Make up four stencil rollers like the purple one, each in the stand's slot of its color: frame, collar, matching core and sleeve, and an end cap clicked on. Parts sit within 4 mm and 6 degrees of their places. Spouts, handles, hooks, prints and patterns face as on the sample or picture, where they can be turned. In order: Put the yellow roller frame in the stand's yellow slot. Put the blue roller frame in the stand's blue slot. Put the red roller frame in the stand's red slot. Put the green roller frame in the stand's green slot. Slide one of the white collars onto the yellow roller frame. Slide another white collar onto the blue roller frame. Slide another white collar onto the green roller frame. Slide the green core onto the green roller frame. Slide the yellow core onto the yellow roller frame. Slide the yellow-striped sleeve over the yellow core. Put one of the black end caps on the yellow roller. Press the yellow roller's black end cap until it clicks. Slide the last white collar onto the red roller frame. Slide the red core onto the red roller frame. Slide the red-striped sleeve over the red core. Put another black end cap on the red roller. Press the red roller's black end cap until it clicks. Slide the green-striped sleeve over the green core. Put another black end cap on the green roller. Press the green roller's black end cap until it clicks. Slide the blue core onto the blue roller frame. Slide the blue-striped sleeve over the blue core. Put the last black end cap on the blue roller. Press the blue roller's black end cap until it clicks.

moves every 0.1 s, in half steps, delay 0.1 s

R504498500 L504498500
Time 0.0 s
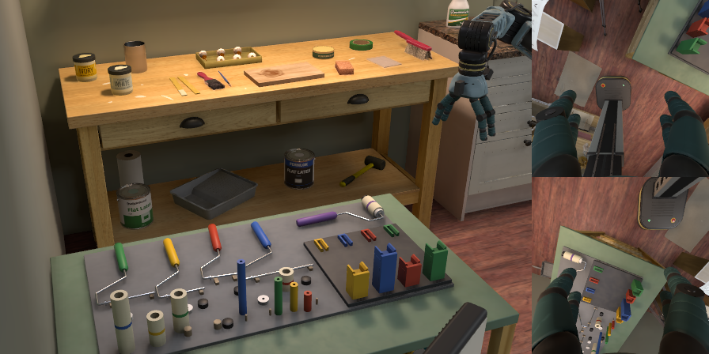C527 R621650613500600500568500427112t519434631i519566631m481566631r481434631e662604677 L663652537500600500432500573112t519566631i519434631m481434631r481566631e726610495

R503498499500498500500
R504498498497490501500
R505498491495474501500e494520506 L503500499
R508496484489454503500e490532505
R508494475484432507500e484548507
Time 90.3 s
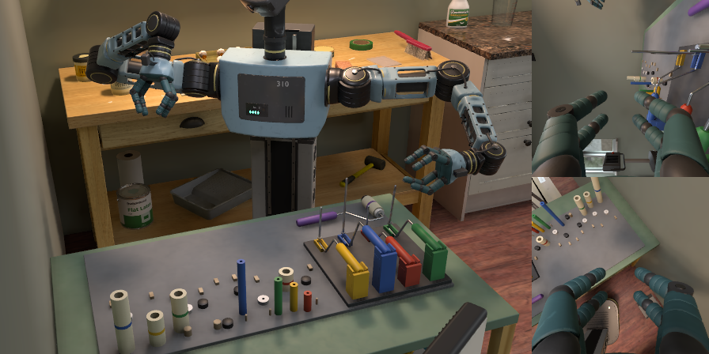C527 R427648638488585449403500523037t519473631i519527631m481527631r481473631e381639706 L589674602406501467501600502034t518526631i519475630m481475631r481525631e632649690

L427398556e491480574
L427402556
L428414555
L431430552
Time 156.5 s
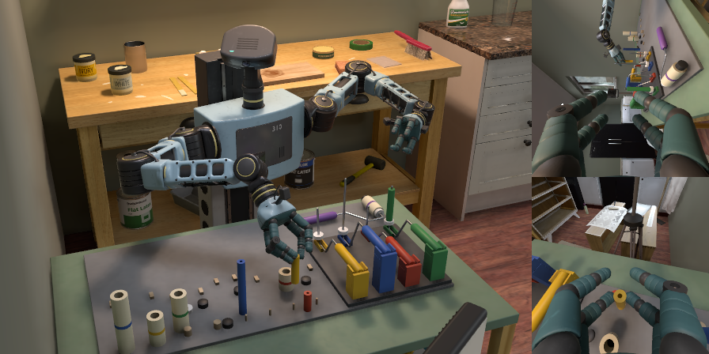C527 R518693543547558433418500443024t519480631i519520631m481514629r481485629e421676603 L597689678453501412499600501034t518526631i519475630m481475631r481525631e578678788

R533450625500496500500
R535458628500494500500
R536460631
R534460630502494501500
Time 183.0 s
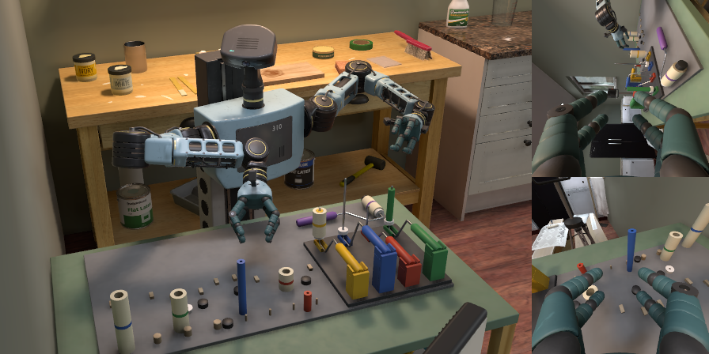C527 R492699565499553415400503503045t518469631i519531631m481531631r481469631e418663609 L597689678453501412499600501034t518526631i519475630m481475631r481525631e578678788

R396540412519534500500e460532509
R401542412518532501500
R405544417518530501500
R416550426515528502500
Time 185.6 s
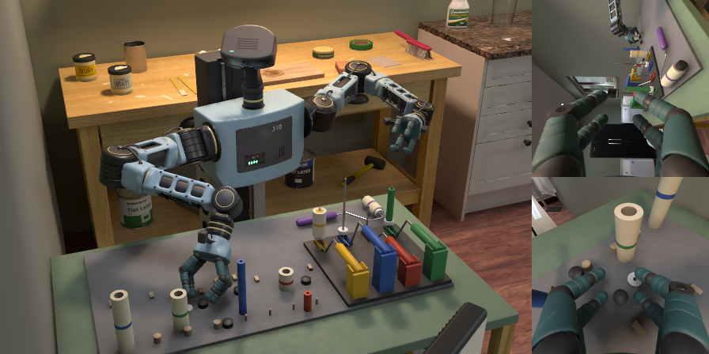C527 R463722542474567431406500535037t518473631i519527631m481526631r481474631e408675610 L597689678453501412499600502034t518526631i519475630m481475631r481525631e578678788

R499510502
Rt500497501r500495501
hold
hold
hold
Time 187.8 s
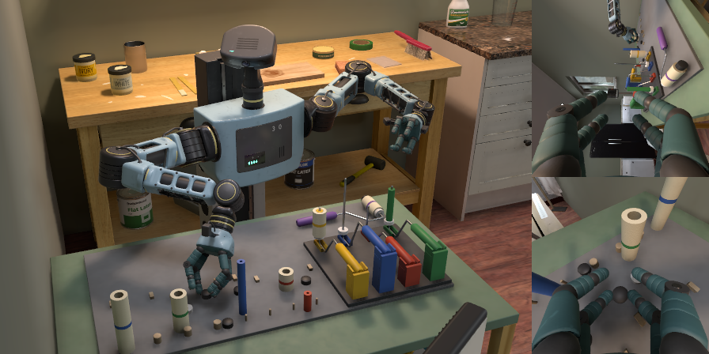C527 R467717545478567429405500530029t518478631i519523631m481518634r481482633e407675610 L597689678453501412499600502034t518526631i519475630m481475631r481525631e578678788

R592450581500460500500e520470498
R594454584500458500500
R595454583500458500500
R594456584500458500500
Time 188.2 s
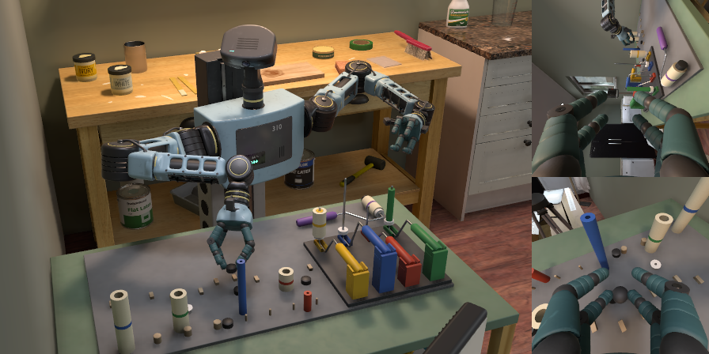C527 R482708557494567426400500509029t518478631i519523631m481518634r481482633e410670610 L597689678453501412499600501034t518526631i519475630m481475631r481525631e578678788

R597456584500456500500
R597456584501456498500e537462497
R597454584501456498500
R594454584501456498500
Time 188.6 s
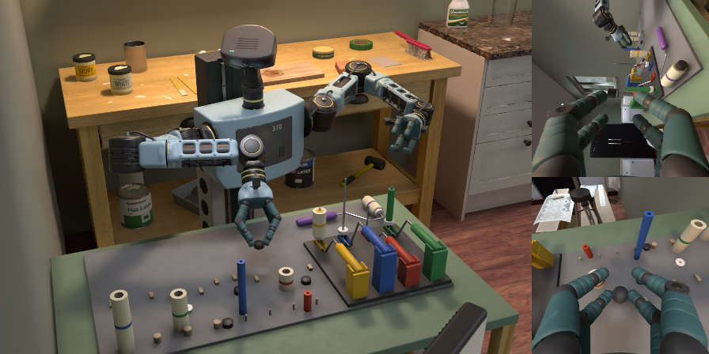C527 R498701570511566426401500485029t518478631i519523631m481518634r481482633e416665609 L597689678453501412499600501034t518526631i519475630m481475631r481525631e578678788

R597454584500456500500
R595456583500456500500
R596456581500456500500e555464502
R593460582501458498500e554466504
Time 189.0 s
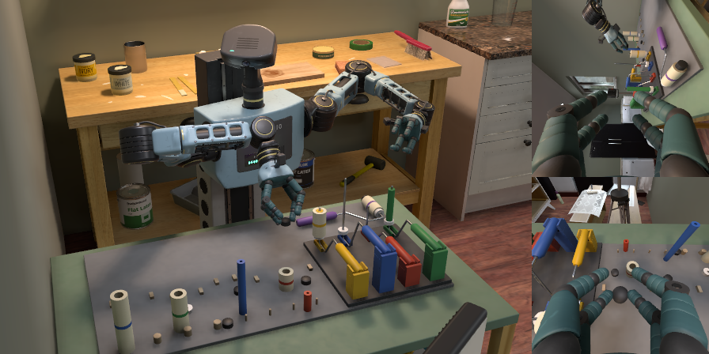C527 R515693584528566431408500462029t518478631i519523631m481518634r481482633e424659608 L597689678453501412499600501034t518526631i519475630m481475631r481525631e578678788

R589472577501460498500e554472504
R580486569501464498500
R556508550501474498500
R534522530501484498500
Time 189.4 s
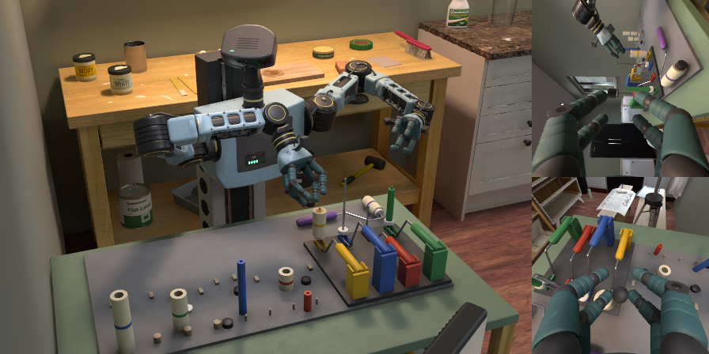C527 R530688597543567439418500442029t518478631i519523631m481518634r481482633e433654609 L597690678453501412499600501034t518526631i519475630m481475631r481525631e578678788

R513522513
hold
hold
hold
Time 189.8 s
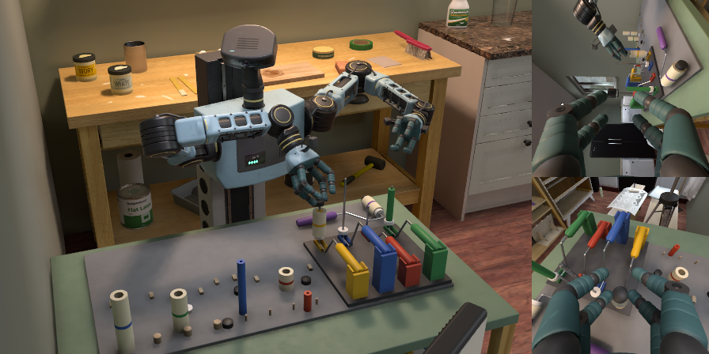C527 R535691601547567442423500437029t518478631i519523631m481518634r481482633e436654608 L597689678453501412499600502034t518526631i519475630m481475631r481525631e578678788

R497500501
hold
hold
hold
R496500500
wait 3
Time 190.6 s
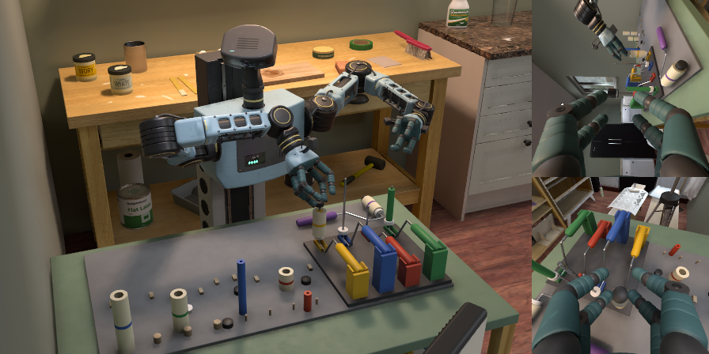C527 R534692600547567442423500437029t518478631i519523631m481518634r481482633e436655608 L597689678453501412499600501034t518526631i519475630m481475631r481525631e578678788

hold
R499504502
R501508503499498502500
R501512503
R499512502
R497510501
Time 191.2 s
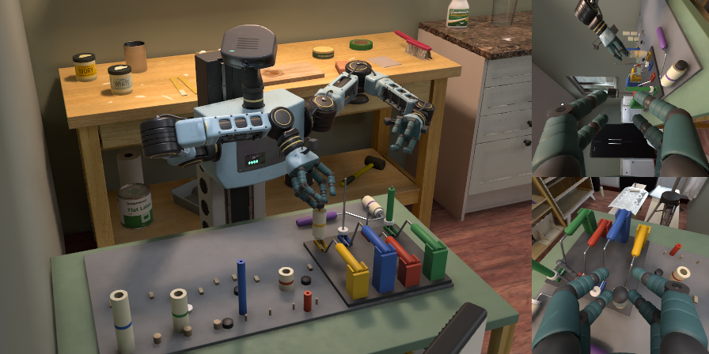C527 R535693601547567443423500436029t518478631i519523631m481518634r481482633e436655608 L597689678453501412499600501034t518526631i519475630m481475631r481525631e578678788

R497510501
R497510501
R497512501
hold
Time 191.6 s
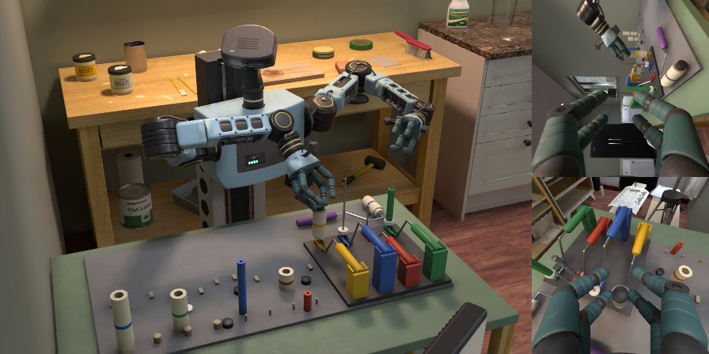C527 R535695601547567443423499436029t518478631i519523631m481518634r481482633e436656608 L597689678453501412499600501034t518526631i519475630m481475631r481525631e578678788

R497506501
hold
hold
R498500499m500494498r500506498
R498498499503502499500m500499500r500501500
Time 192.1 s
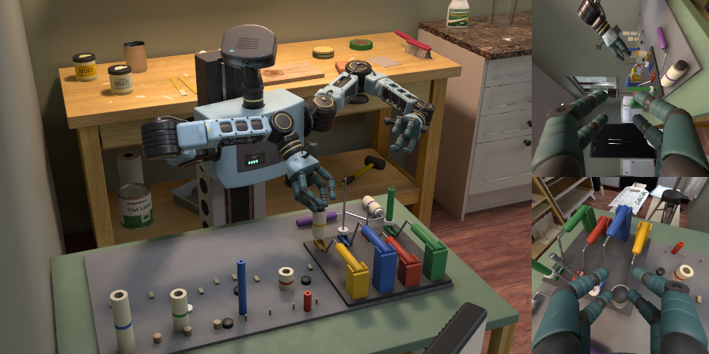C527 R535696601548566442423499436029t518478631i519523631m481518634r481482633e436656607 L597689678453501412499600501034t518526631i519475630m481475631r481525631e578678788

R498492499t500498500i500502500m500502500r500498500
R499486497t500496500i500504500m500504500r500496500
R501482498t500494500i500506500m500509499r500491499
R501482498t500498500i500502500m500510498r500491498
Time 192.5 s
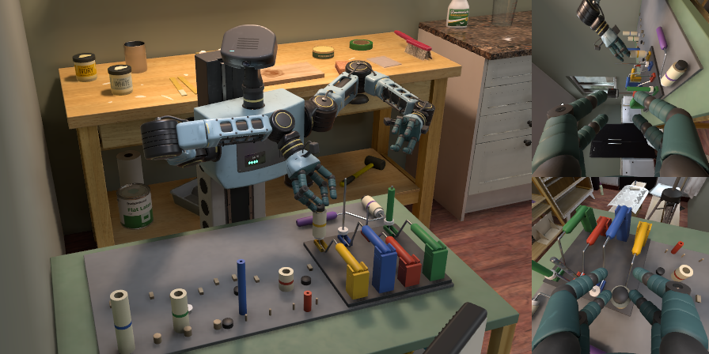C527 R535694600547567443423500437034t518475631i519525631m481521634r481479634e436656607 L597690678453501412499600502034t518526631i519475630m481475631r481525631e578678788

R500486500m500506498r500495498
Rm500501498r500499498
Rt500501500r500501499
hold
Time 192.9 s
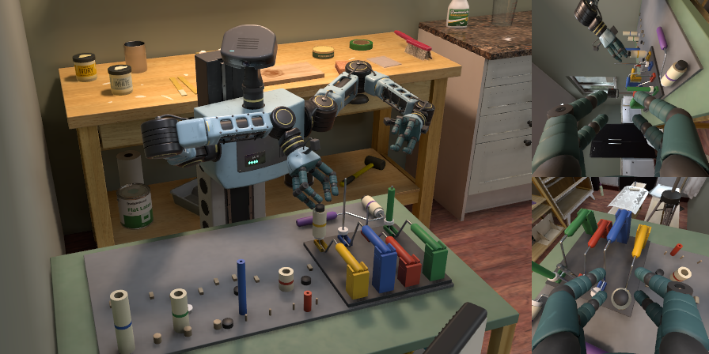C527 R535692600547567443423500437037t518474631i519526631m481527631r481473631e437655608 L597689678453501412499600501034t518526631i519475630m481475631r481525631e578678788

Rr500501500
hold
Rt500512500i500488500m500488500r500512500
Rt500504499i500494499m500494499r500506499
Rt500512496i500481494m500481494r500518494
Rt500505500i500494500m500495500r500506500
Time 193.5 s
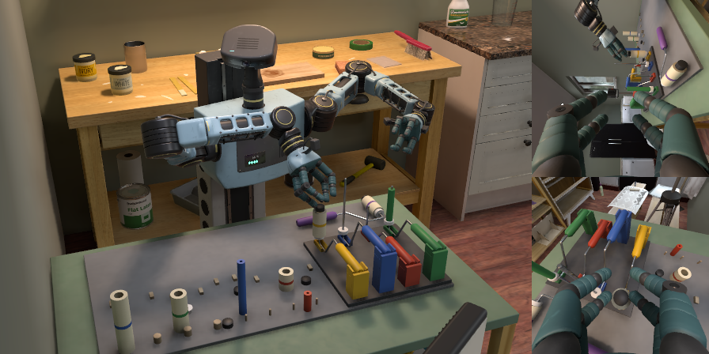C527 R536692600547567443423500437022t518481631i519519631m481519631r481481631e437655608 L597689678453501412499600501034t518526631i519475630m481475631r481525631e578678788

Rt500503501i500497501r500503501
Rt500501502i500502502m500502502
Rt500506497i500489496m500489496r500510496
Rt500501500i500499500m500499500r500501500
Ri500502501m500501501r500499501
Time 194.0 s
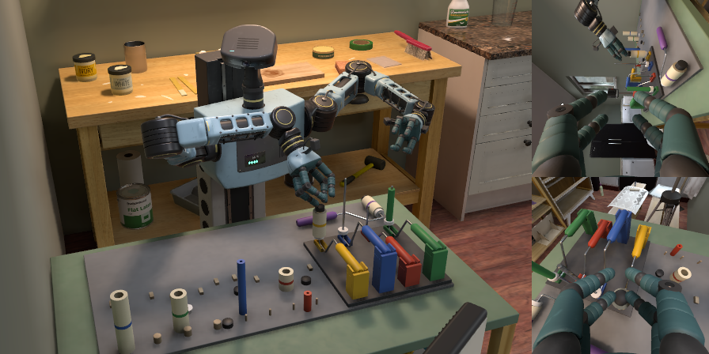C527 R536692600547567443423500437009t518487630i519512630m481513630r481487630e437655608 L597689678453501412499600501034t518526631i519475630m481475631r481525631e578678788

hold
R496502500
R497504498500498500500
R497510498
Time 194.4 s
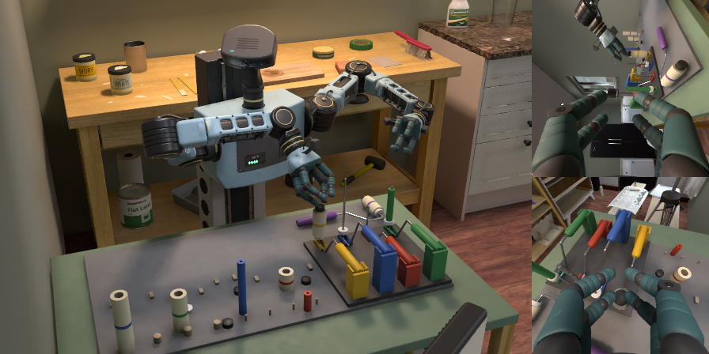C527 R535692600547567443423500437011t518486631i519514631m481513631r481487631e437655608 L597689678453501412499600501034t518526631i519475630m481475631r481525631e578678788

R499514497
R499518497
R500520496m500501500
R500524496r500499500
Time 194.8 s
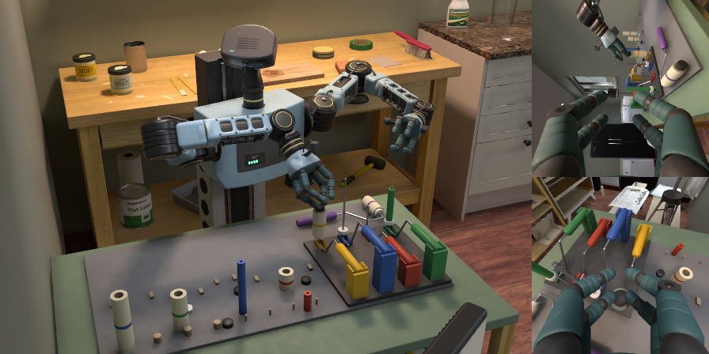C527 R536694600548567443423500436011t518486631i519514631m481513631r481487631e437656607 L597689678453501412499600501034t518526631i519475630m481475631r481525631e578678788

R501526494499500502500
R501526494
R501526494m500501501
R500518496
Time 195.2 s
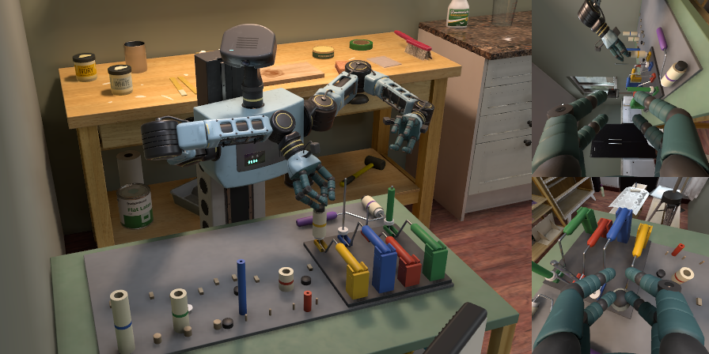C527 R536695600548566442423500436011t518486631i519514631m481514630r481487630e437656607 L597689679453501412499600501034t518526631i519475630m481475631r481525631e578678788

R497504498
R496492500m500501502r500498502e496490507
R495478501
R496474502
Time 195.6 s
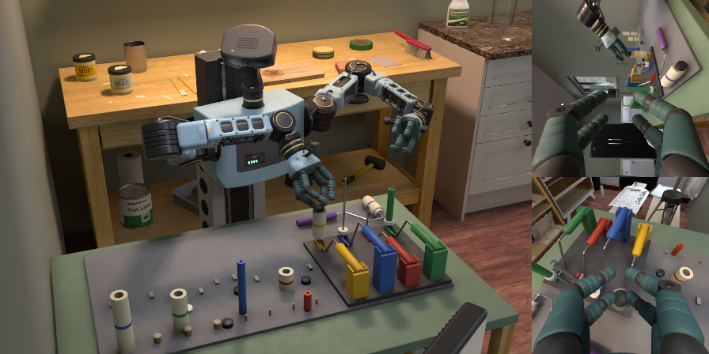C527 R536694600547567443423500436011t518486631i519514631m481514631r481486630e437656607 L597690678453501412499600501034t518526631i519475630m481475631r481525631e578678788

hold
Rm500499499r500501500
hold
Rr500501499
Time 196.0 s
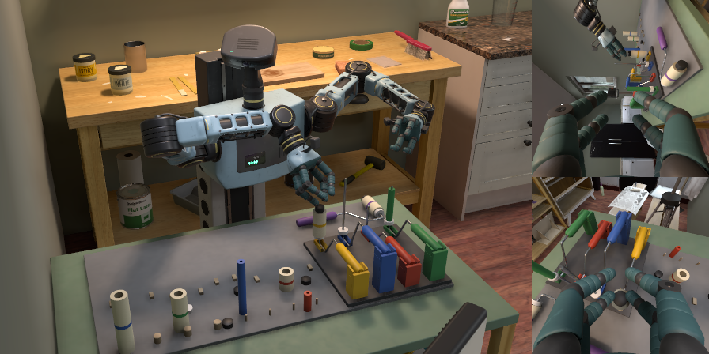C527 R535691600547567443423499436011t518486631i519514631m481515632r481485632e436654608 L597689678453501412499600501034t518526631i519475630m481475631r481525631e578678788

hold
R496496500t500494500i500506500m500506500r500495499
R489486496499502497500t500487500i500513500m500513500r500488500
R476476486499504497500
R449482465497508498500
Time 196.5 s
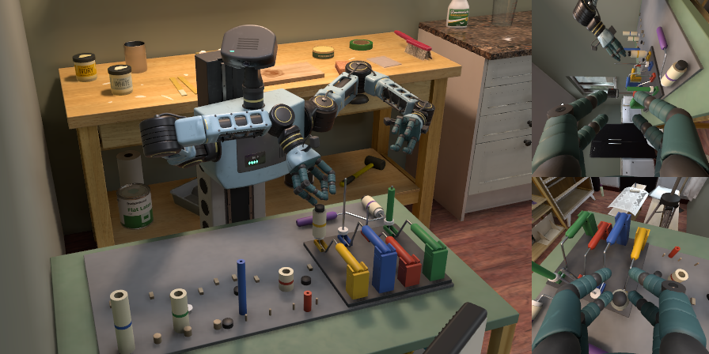C527 R535690599547567442423500436027t518478631i519521631m481521631r481479631e436654608 L597689678453501412499600501034t518526631i519475630m481475631r481525631e578678788

R423496442493512496500r500496500
R402514427491514495500
R394526420491516495500e397550508
R391534418490518497500
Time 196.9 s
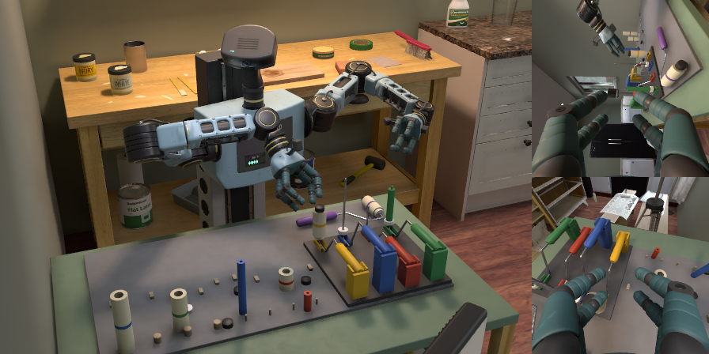C527 R523690590545564437419500441037t518473631i519527631m481527631r481474631e425658608 L597689678453501412499600501034t518526631i519475630m481475631r481525631e578678788

R391536418490518497500
R390536420490518497500
R388536419491518495500
R389536417491520495500
